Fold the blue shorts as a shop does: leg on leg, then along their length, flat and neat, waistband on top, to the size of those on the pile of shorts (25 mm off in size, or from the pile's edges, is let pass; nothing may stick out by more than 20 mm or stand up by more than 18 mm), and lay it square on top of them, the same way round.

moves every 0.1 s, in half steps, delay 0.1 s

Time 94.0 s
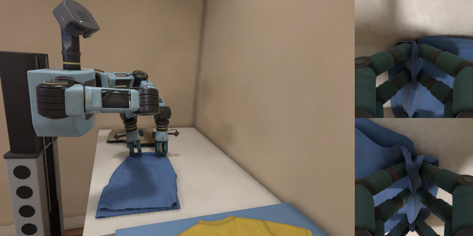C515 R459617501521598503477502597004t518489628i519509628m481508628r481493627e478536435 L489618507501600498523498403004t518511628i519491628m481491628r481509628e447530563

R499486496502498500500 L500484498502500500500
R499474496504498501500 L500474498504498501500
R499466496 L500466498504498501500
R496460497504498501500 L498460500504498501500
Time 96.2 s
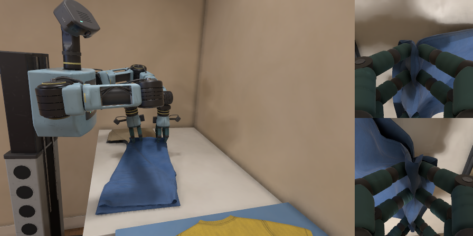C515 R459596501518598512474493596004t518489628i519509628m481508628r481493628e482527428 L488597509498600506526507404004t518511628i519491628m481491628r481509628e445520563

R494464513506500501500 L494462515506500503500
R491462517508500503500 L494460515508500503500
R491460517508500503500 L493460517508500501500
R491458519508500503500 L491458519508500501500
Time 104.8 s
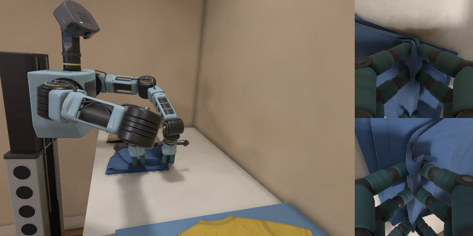C515 R467612474506587549474454585004t518490628i519510629m481508628r481493628e484540378 L496613483486588545526547416003t518510628i519491629m481491629r481508628e466533517

R505504477502500500500 L505504479
R505504479504500501500 L505504479504500501500
R505504479 L505502479
R505504479t500517492 L505502479
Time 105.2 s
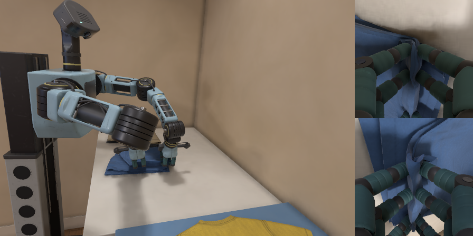C515 R469613470506586551474452584004t518490628i519510629m481508628r481493628e482540373 L498614479486588546526548416003t518510628i519491629m481491629r481508628e465535512

R505502480502500500500 L505504480502500500500
R503502482 L505504482
R503504482502500500500 L504502484
R502504484 L502502486502502500500
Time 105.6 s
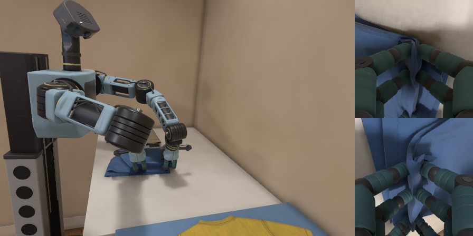C515 R470614466506585552474451583004t518491628i519510629m481508628r481493628e479539368 L499614475485587547526550417003t518510628i519490629m481491629r481508628e465537506

R502502486 L502502486
R501500492
L501500496500500498500
hold
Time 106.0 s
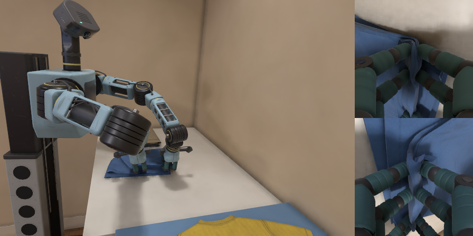C515 R470614464506585553475450583004t518491628i519510629m481508628r481493628e478539365 L499615473485586548525550417003t518510628i519490629m481491629r481508628e464539503

hold
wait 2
R495492507 L497492510
R492484515 L493486517498500500500
R491478523498500500500 L490480525
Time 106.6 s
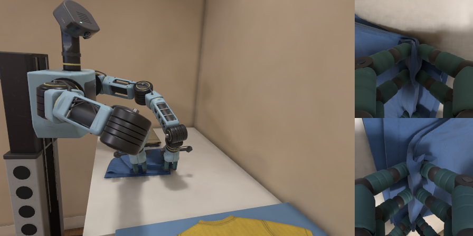C515 R470613465506585553475450583003t518491628i519510629m481508628r481493628e478539365 L499614473486586548526550417003t518510628i519490629m481491629r481508628e464538503

R490476525 L490478527496500499500
R490474527496500499500 L490474529
R490472527 L488474529496500499500
R488472529496500497500i500472482 L488472529
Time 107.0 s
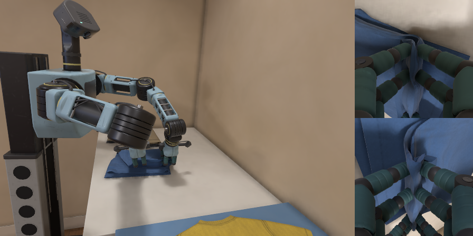C515 R469609469506586551475452584003t518491628i519510629m481508628r481493628e480538369 L498610478486588546526548416003t518510628i519491629m481491629r481508628e465534510

R488470529 L488472531496500499500
R488468531496500499500 L489470533496500499500
R487466533496500499500 L489470535496500499500
R487466534496498499500e516478543 L489468537496500499500
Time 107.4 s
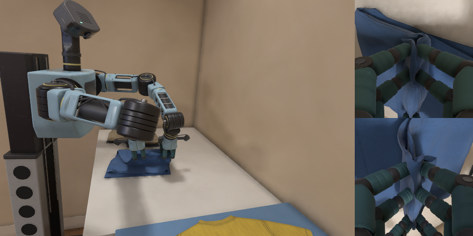C515 R467604474507587549474454585003t518491628i519510629m481508628r481493628e483535375 L496605483487589544526546415003t518510628i519491629m481491629r481508628e466529518

R485466534496498497500 L487468536496500499500
R487464534 L487466536496500499500
R485464536496500499500 L487464536496500499500
R487462536496500499500 L486464538496500499500
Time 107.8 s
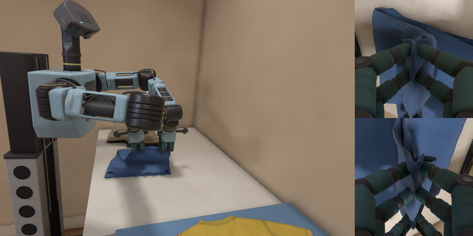C515 R466598480507588547473456586003t518491628i519510629m481508628r481493628e486532383 L494600489488590542526543414003t518510628i519491629m481491629r481508628e464525527

R484462538 L486462538
R486460538498500500500 L486462538498500500500
R486458538498500498500 L486460538498500500500
R484458538498500498500e502470543 L486460538498500500500
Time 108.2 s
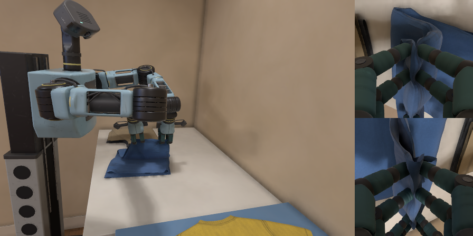C515 R463591486507589545473458587003t518491628i519510629m481508628r481493628e487528391 L492593496488591540527541413003t518510628i519491629m481491629r481508628e462520535

R484458538498500500500 L486460540498500500500
R484458538498500500500 L486458540498500500500
R486458538498500500500 L486458538498500500500
R486458538498500500500 L486458538498500500500
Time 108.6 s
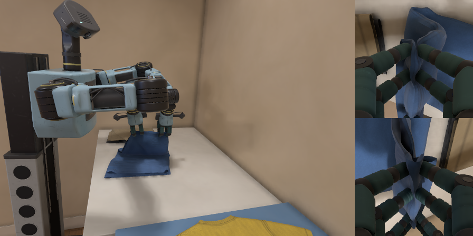C515 R461584493508590544473460588003t518491628i519510629m481508628r481493628e487523399 L490586503489592538527540412003t518510628i519491629m481491629r481508628e458516543

R484458538498500500500 L486458538
R484458538 L486458538498500500500e471476534
R484458540498500498500 L486460538
R484460538 L486460538498500500500
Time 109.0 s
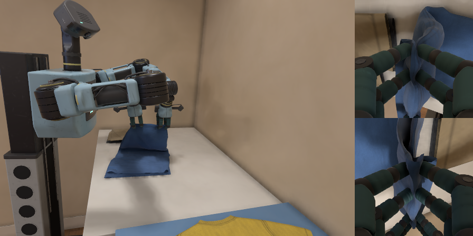C515 R459577500508590542473461588003t518491628i519510629m481508628r481493628e486520407 L488579510489593536527538411003t518510628i519491629m481491629r481508628e453512550

R484460538498500500500 L486462538498500500500
R486462538498500500500 L486462538
R486462538498498500500 L486464538498500500500
R486464538 L486466538
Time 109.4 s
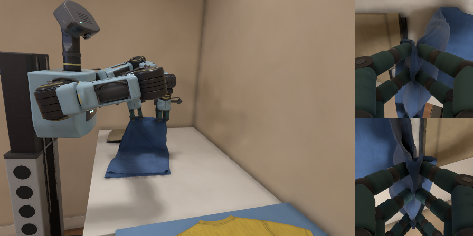C515 R457570508509591541473463589003t518490628i519510629m481508628r481493628e484517415 L486572517489593535527537411003t518510628i519491629m481491629r481508629e447509557

R485466536498500498500 L487468536
R485470536 L487470536500500500500
R485470536 L487470536
R485472536500500500500 L487472536
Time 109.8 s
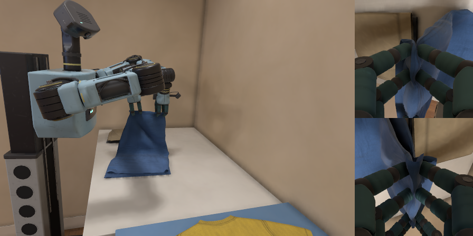C515 R455565515510591539473464589003t518490628i519510629m481508628r481493628e481514423 L484567524489593534527535411003t518510628i519491629m481491629r481508629e441508562

R487472534 L487474534500500500500
R487474533e481486532 L489476533
R487476533 L489476533
R488476531500500500500 L489476533500500498500e469488516
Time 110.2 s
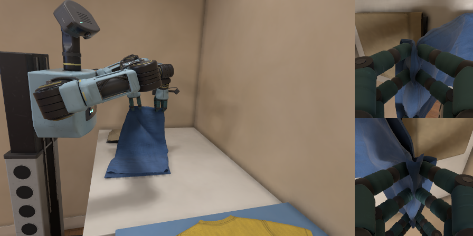C515 R453560521510592539473465590003t518490628i519510629m481508628r481493628e478512429 L482562530489594533527535410003t518510628i519491629m481491629r481508629e436508567

R486478530 L488480531e468482512
R486480528 L488480529e470486512
R486480526 L488482527500500500500e476496513
R488482525 L490482525e478500513
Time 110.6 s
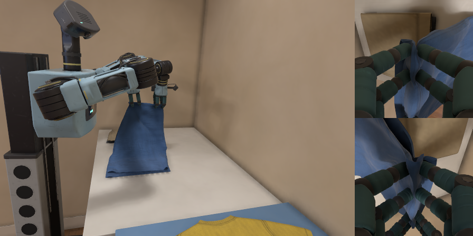C515 R451557527509592538473465590003t518490628i519510629m481508628r481493628e474511435 L480559536490594533528535410003t518510628i519491629m481491629r481508629e430505570

R491484523 L493484523
R492488515 L494488515
hold
hold
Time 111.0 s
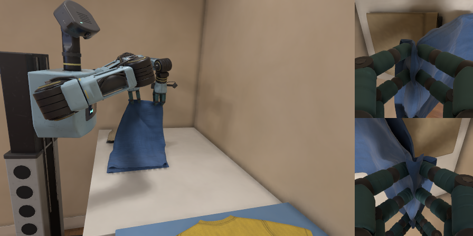C515 R450554531510592538473465590003t518490628i519510629m481508628r481493628e471510438 L479557540490594533528534410003t518510628i519491629m481491629r481508629e427505572

hold
hold
hold
hold
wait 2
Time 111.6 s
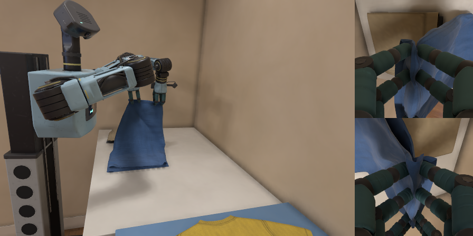C515 R450554531510592539473465590003t518490628i519510629m481508628r481493628e471510439 L479557540490594533528535410003t518510628i519491629m481491629r481508629e427505572

hold
R502502488 L502504488
R503508480 L505508480
R506512471 L508512471
R509514467 L509512467
R509514465 L509514465
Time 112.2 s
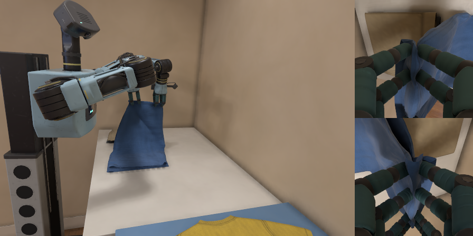C515 R450556529510592539473465590003t518490628i519510629m481508628r481493628e473510436 L480558538490594533528535410003t518510628i519491629m481491629r481508629e429505570

R509516465500498498500 L507516463
R509518463 L507518463502502500500
R510520459 L510518459
R510522459 L510522459
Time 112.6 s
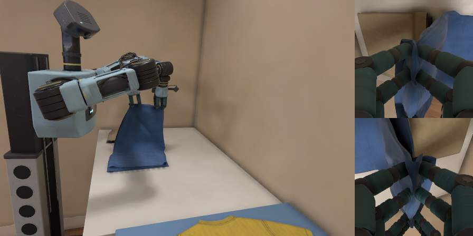C515 R452559523510591539472465589003t518490628i519510629m481508628r481493628e477512431 L481561532490594534527535410003t518510628i519491629m481491629r481508629e433505567

R510526459502500502500e520506462 L510526459502500500500
R510530461e520510462 L510530461
R510534461e520514462 L510534461502500500500
R510536461502500500500e517514464 L510536461
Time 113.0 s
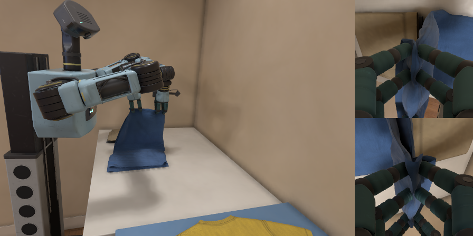C515 R454564516509591540472464589003t518490628i519510629m481508628r481493628e480513424 L483566525489593535527537411003t518510628i519491629m481491629r481508629e439505563

R510536461502500500500e518516462 L510536461502500500500
R510536461502500500500 L510536461
R510536461502500500500 L510536461502500498500
R510536461502500500500 L510536461502500498500
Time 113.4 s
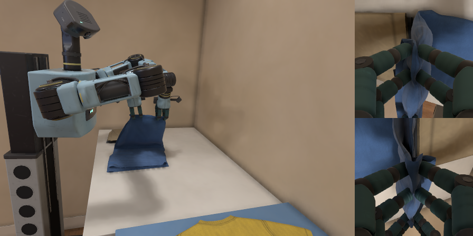C515 R456570510509591541472462588003t518491628i519510629m481508628r481493628e483516418 L486572519488593536527538411003t518510628i519491629m481491629r481508629e445507557

R509536463502500500500 L509536463504500501500
R507536463502500502500 L507536463
R509534463 L509534465
R509532465502500500500 L507534465
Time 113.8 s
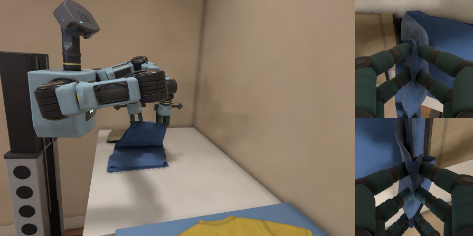C515 R458577504509590543473461588003t518491628i519510629m481508628r481493628e485519411 L487579512488592538527540412003t518510628i519491629m481491629r481508629e451509551

R509532467502500500500 L507532467502500498500e524510463
R507530469 L507530469
R507528469502500500500 L508528471502500500500
R506526471502500500500e502508470 L506526471502502500500
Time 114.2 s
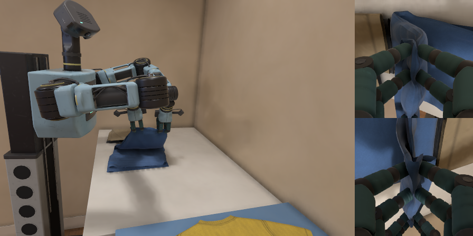C515 R460582499508590544473460587003t518491628i519510629m481508628r481493628e487522405 L489585507488591539527541413003t518510628i519491629m481491629r481508629e455511545

R506526475 L506524473
R505524477502500500500 L505522477
R503520478 L505520480
R502512484 L502514486
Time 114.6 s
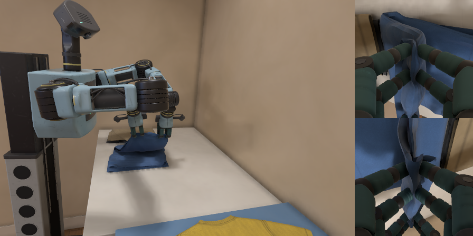C515 R462588493508589545473459587003t518491628i519510629m481508628r481493628e487524400 L491590502488591540526542413003t518510628i519491629m481491629r481508628e458514540

hold
hold
hold
hold
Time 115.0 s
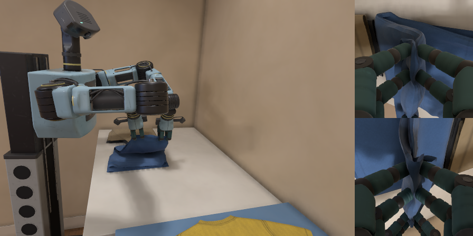C515 R462589491508589545473458587003t518491628i519510629m481508628r481493628e487525398 L491592500488591540526542413003t518510628i519491629m481491629r481508628e459515539

hold
hold
L498498502502500500500
hold
hold
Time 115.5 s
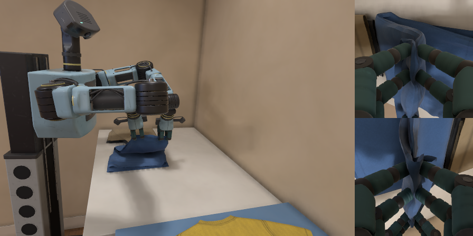C515 R462589491508589545473458587003t518491628i519510629m481508628r481493628e487525398 L491592500488591540526542413003t518510628i519491629m481491629r481508628e459515539

hold
R496494501 L498494500
R496488501 L498488502
R495482503502500500500 L497482504
R495478503 L497478504
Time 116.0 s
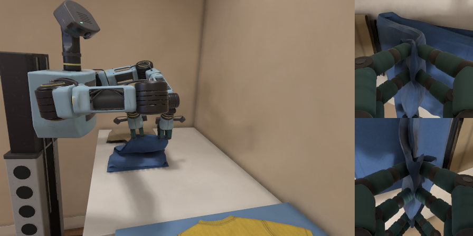C515 R462588492508589545473458587003t518491628i519510629m481508628r481493628e487525398 L491590500488591541526542413003t518510628i519491629m481491629r481508628e459515539

R495476503 L495476503
R495476503 L495476503500498500500
R495476503500500502500 L497476504
R495476505 L497476504
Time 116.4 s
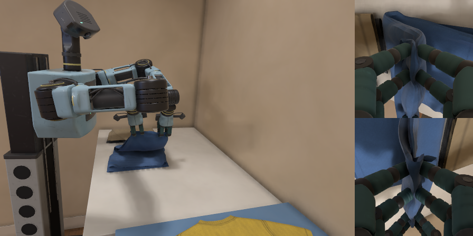C515 R462584492508588546473458586003t518491628i519510629m481508628r481493628e487523398 L491587501488591540526542413003t518510628i519491629m481491629r481508628e458513540

R495478503 L497478504
R495482503 L497482504
R498488502 L498488502
hold
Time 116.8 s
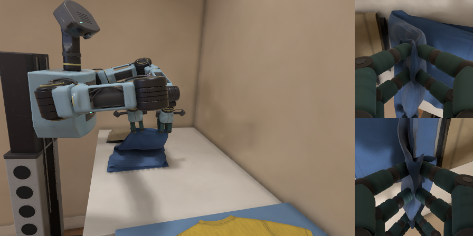C515 R461581493507589546474458587003t518491628i519510629m481508628r481493628e487522398 L490583502488591540527542413003t518510628i519491629m481491629r481508628e457511541

hold
hold
R496494499 L498494500
R496488499 L498488500
R496482499 L498482500
